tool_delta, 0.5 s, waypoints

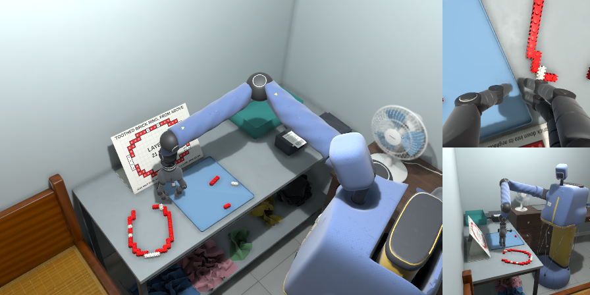R -181 1485 1230, 1 100 -2, -97 1 -24, 23, tips 0 -23 177, 15 22 178, -15 22 178. Base. Camera 2320, 2 69 72, 100 -3 0

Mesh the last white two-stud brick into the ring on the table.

R473310502501499446499t500500500i500500500m500500499 B500500500
